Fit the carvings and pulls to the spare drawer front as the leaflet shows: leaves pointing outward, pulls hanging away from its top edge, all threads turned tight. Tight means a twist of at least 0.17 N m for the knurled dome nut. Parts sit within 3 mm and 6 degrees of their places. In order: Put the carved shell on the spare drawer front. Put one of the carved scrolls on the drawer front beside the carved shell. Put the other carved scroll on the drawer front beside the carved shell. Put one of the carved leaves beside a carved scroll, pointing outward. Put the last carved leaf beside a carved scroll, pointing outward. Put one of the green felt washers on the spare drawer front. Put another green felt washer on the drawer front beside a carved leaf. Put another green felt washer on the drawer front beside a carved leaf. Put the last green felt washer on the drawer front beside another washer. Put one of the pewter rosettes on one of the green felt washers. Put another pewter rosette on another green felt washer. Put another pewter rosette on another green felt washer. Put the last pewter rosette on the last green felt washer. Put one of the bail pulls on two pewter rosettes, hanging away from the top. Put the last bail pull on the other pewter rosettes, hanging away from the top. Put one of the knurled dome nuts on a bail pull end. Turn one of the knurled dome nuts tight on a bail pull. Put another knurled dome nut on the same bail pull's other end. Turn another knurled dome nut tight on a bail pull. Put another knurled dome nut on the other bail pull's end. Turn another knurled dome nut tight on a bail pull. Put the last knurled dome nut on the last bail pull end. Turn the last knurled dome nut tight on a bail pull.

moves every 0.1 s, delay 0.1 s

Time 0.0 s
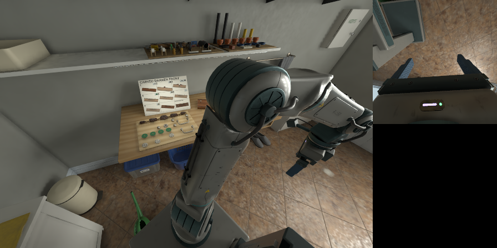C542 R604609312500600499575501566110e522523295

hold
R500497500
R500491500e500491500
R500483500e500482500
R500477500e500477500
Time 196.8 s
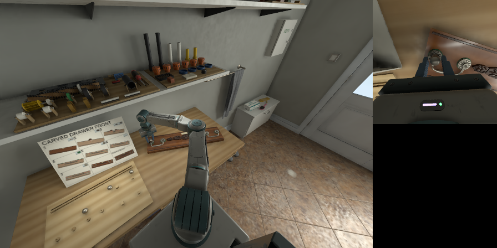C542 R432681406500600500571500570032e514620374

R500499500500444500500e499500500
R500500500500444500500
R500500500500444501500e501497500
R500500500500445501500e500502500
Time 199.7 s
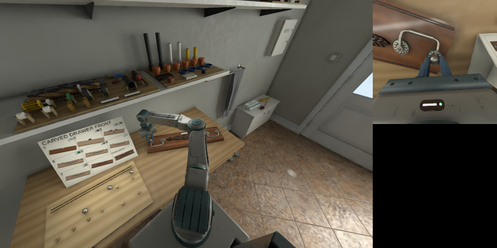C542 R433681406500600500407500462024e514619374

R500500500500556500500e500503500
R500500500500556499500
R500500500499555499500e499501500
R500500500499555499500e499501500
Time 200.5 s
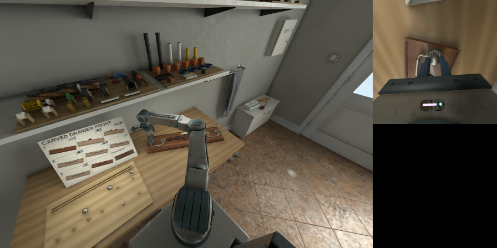C542 R433680406500600500460500591023e514619374

R499500500500555499500e498503500
R499500500500555499500e498503500
R499500500500556500500
R499500500500556500500e500501500
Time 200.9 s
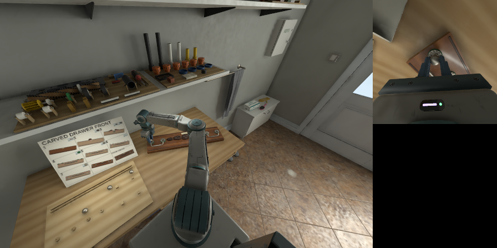C542 R433681406501600500549500587023e514620374

R500500500500556500500e500504500
R500500500500556500500
R500500500500555500500e500502500
R500499501500555500500e500503500
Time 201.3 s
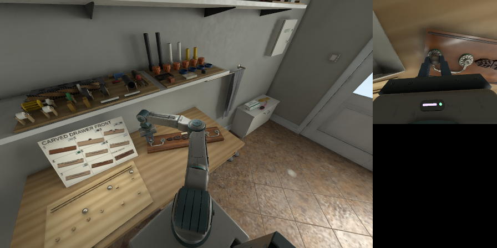C542 R433681406500600500597500523023e514621374

R500499500500556500500e500504500
R500499500500556500500
R500499500500556499500e499501500
R500499500500556499500e498505500
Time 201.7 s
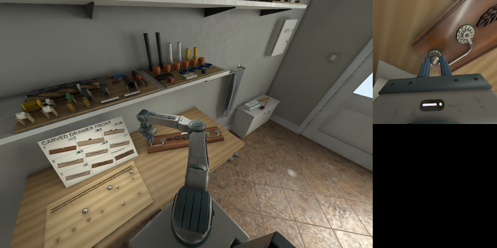C542 R433680406500600500589500454023e514621374

R500499500500555499500
R500499500500555500500e500501500
R500499500500552500500e500502500
R500499500500533500500
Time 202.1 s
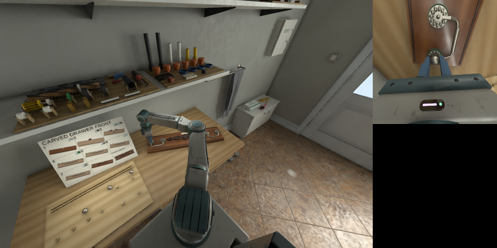C542 R433681406500600500517500401023e514623374

R500499500500512500500
hold
hold
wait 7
R500498500500500500510
